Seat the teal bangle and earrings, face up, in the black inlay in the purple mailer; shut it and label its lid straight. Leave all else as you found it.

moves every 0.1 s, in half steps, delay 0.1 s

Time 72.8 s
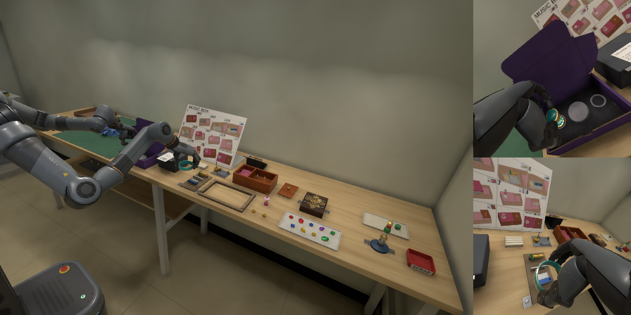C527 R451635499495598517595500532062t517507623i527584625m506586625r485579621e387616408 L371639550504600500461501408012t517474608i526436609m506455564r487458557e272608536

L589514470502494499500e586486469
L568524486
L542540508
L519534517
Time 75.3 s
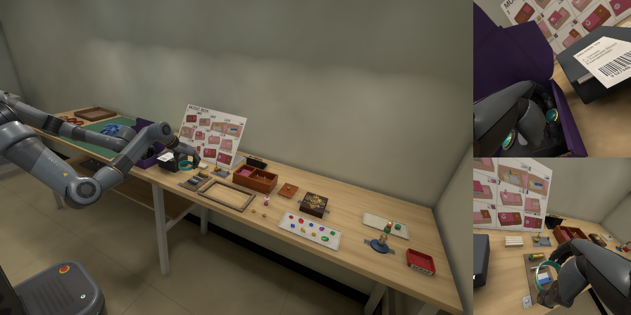C527 R451634499494598517595500532062t517507623i527584625m506586625r485579621e387617408 L391660546505600500465502406011t516473607i526436609m506455564r487458557e288609526

L498506501t502490497i499511495
Lt500501500i500501500m500500501r500500501
Lt500502500i500499500
Rt500510500i500494500m500496500 Lt500503500i500498499
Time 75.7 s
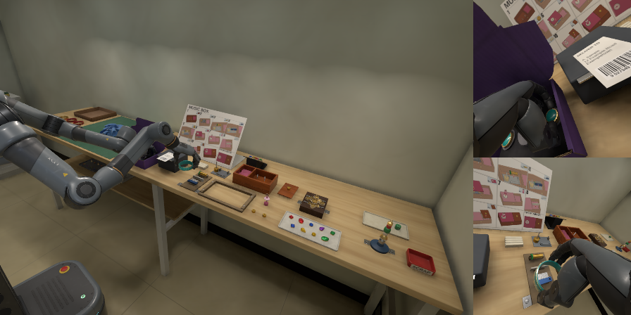C527 R451634499494598517595500532062t517507623i527584625m506586625r485579621e387617408 L391660546505600500465502406012t516474607i526435609m506455564r487458557e288609526

Lt500503500i500498499
Lt500505501i500496500
Lt501506501i501494500m500501505r500501504
Li500494500m500501507r500501505
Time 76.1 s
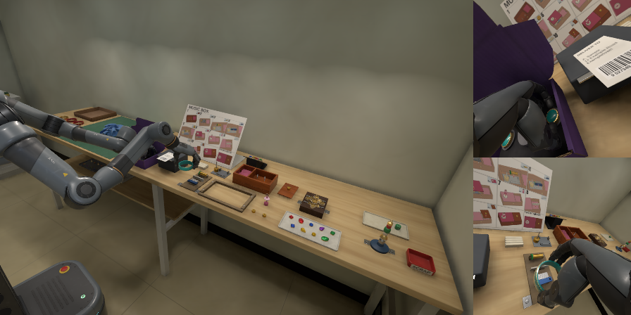C527 R451634499494598517595500532062t517507623i527584625m506586625r485579621e387617408 L391660547505600500465502406018t516478607i526431609m506456566r487458558e288609526

Lt501505501m500501507r500501505
Lt501504502i500497501m500500505r500501505
L500500500m500500503r500501504
L500494500t500499501m500500502
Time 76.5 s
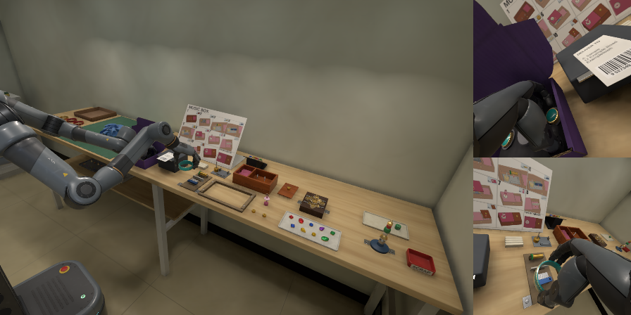C527 R451635499494598517595500532062t517507623i527584625m506586625r485579621e387617408 L391661547505600500465502406024t518482608i526427609m506457573r487460565e288609526

L500476500t500497500i500501500e501490509
L500460500r500500501e501486513
L500442500t500498499i500502499e502484515
L500428500
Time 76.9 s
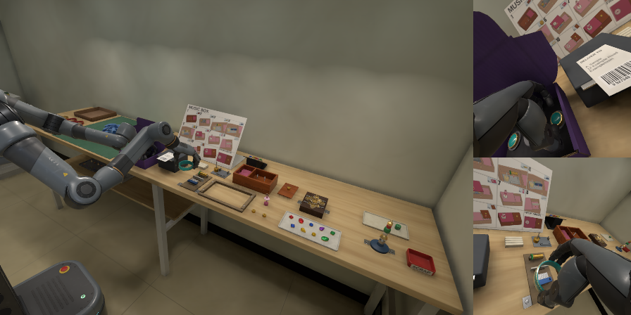C527 R451634499494598517595500532062t517507623i527584625m506586625r485579621e387616408 L391653546505600500465502406021t518479608i526428609m506457574r487460567e288607528

L498444501i500501500
L497476499
hold
hold
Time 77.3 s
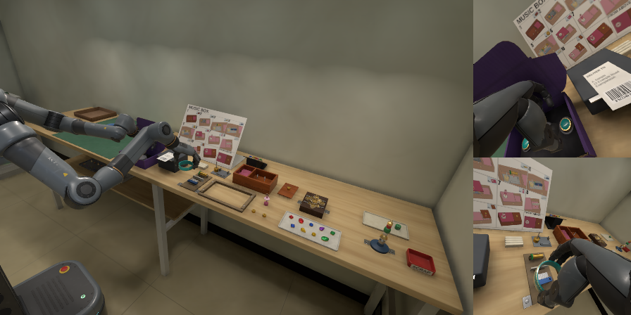C527 R451634499494598517595500532062t517507623i527584625m506586625r485579621e387617408 L391645546505600500465502406019t518479607i526429609m506457574r487460567e288605530

R464490525500496500500 L480476489500498496500
R427480549500490500500 L455454482499496491500
R411474558500488500500 L429458502496492481500
R411474558500488500500 L414472527493490472500e394532524
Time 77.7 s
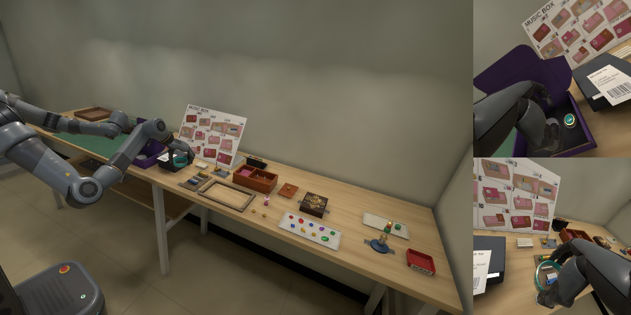C527 R439631507493598516593500537062t517507623i527584625m506586625r485579621e386618412 L383638545513599499468504405020t518479607i526429609m506457574r487460567e279609533

R414476559500488500500 L409480539491488468500e378532517
R417480560500488500500 L412484539490488467500e377528504
R417484557500488500500 L413484537490488467500e379524494
R416490555500488500500 L412482535491486468500e382516483
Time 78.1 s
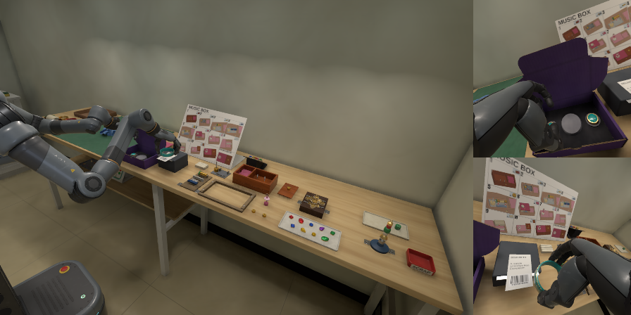C527 R420627520492598516589500546062t517507623i527584625m506586625r485579621e384619421 L364634554538592495478504403020t518479607i526429609m506457574r487460567e252615534

R416500555500488500500 L411482538491486468500e384510475
R416508558501488502500 L411482538493488467500e383504466
R417518557501488502500 L414484536493488467500e390500457
R417524557500488500500 L422486533492488470500e404494454
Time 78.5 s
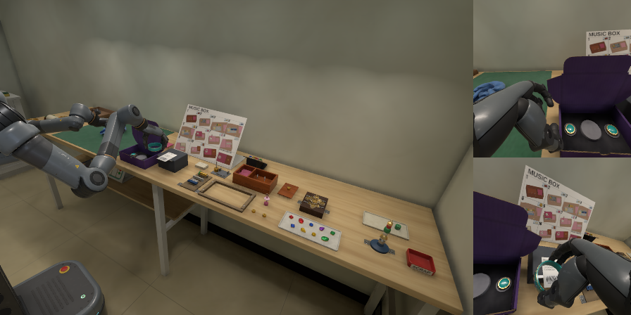C527 R402629533491598515585500553062t517507623i527584625m506586625r485579621e380620430 L345630562560580494488502401020t518479607i526429609m506457574r487460567e226616527

R416526555500488500500 L452492521494492482500
R418526554501490502500t502511500
R422528557501490502500 L500500500
R433530555500490500500e481496539
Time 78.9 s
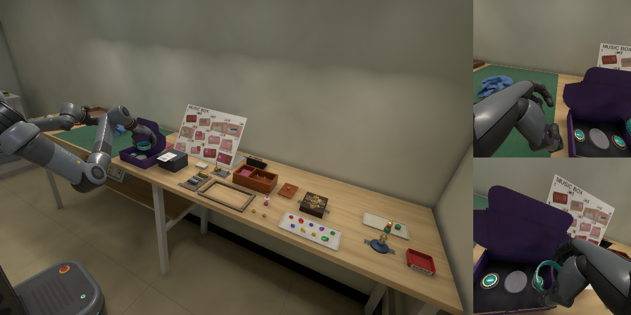C527 R384634545490598514580500560062t517507624i527584625m506586625r485579621e374621439 L339628565566575495492500400020t518479607i526429609m506457574r487460567e219616523

R458540547500492500500
R488546535
R501532518
hold
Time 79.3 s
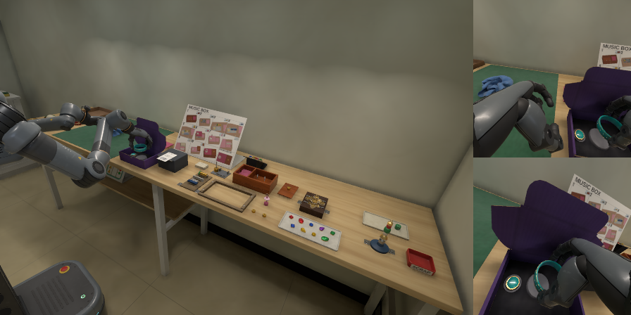C527 R378643553489599513578500563062t518507624i527584625m506586625r485579621e372620444 L339628565566575495492500400020t518479607i526429609m506457574r487460567e219616523

hold
hold
hold
hold
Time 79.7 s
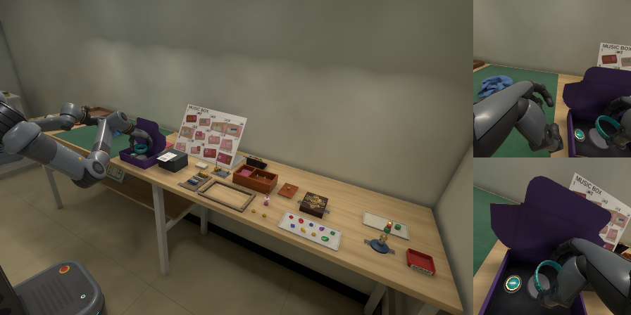C527 R378643553489598514578500563062t518507624i527584625m506586625r485579621e372620443 L339628565566575495492500400020t518479607i526429609m506457574r487460567e219616523

R497516502
R493530504
R493534504
R495532503
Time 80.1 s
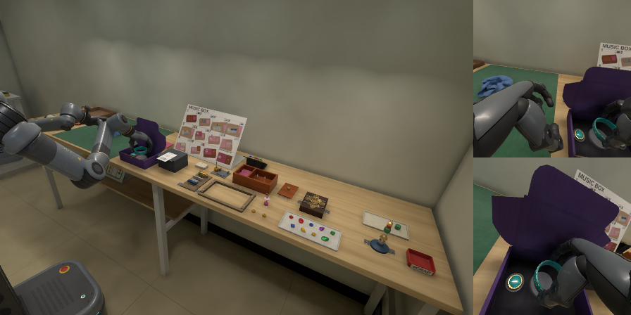C527 R377648554489598514578500563062t518507624i527584625m506586625r485579621e371621443 L339628565566575495492500400020t518479607i526429609m506457574r487460567e219616523

R498532501
R500526500t500511500
R500516500
hold
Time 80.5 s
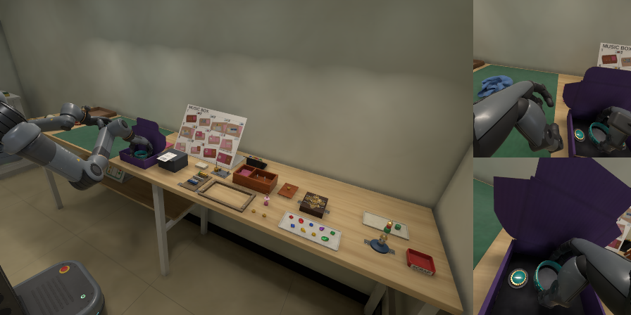C527 R377654554489598514578500563062t517507624i527584625m506586625r485579621e370622442 L339628565566575495492500400020t518479607i526429609m506457574r487460567e219616523

Ri500493500
Rt500512500m500495500
hold
R501504497t501513499
R501508497i500492499
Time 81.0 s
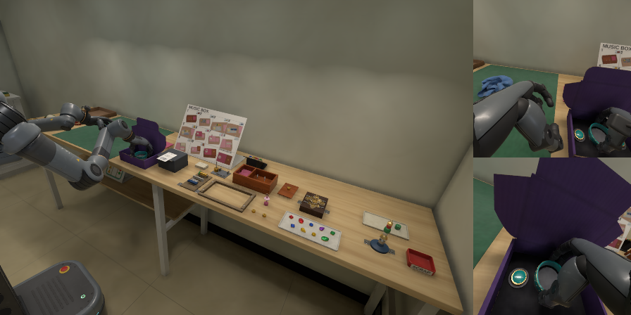C527 R377653554489598514578500563061t516507624i527584625m506586625r485579621e370622442 L339628565566575495492500400020t518479607i526429609m506457574r487460567e219616523

R499510498m500494499
R500510500t501512500i500493500m500495499
R500512500t501510500i500494500m500496499
R499512498t501509500i500495500m500497500
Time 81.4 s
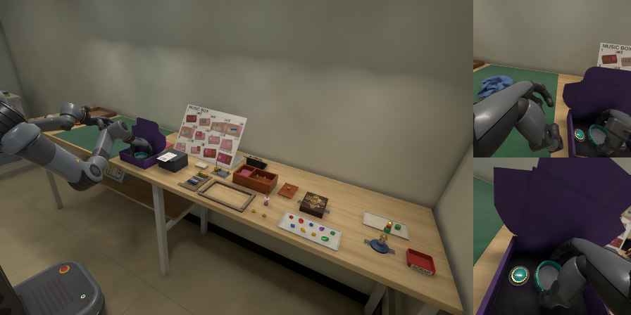C527 R377656554489598514578500563061t517507623i527584625m506586625r485579621e369623442 L339628565566575495492500400020t518479607i526429609m506457574r487460567e219616523

R499508498m500496500
R500500500t501510500i500494500
hold
hold
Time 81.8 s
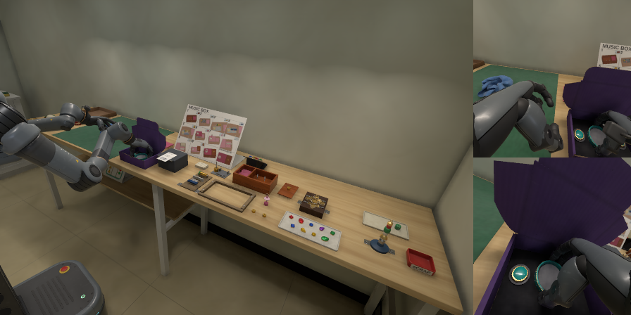C527 R377657554489598514578500563062t517507623i527584625m506586625r485579621e369623442 L339628565566575495492500400020t518479607i526429609m506457574r487460567e219616523

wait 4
Rt501505500i500497500m500498500
Rt500499500i500501500m500501500
Rr500501500
Rt500499500i500502500m500502500r500502500
Rt500498500i500502500m500503500r500503500
Rt500497500i500503500m500504500r500504500
Rt500496500i501506500m500506500r499510500
Rm500506500r499510500
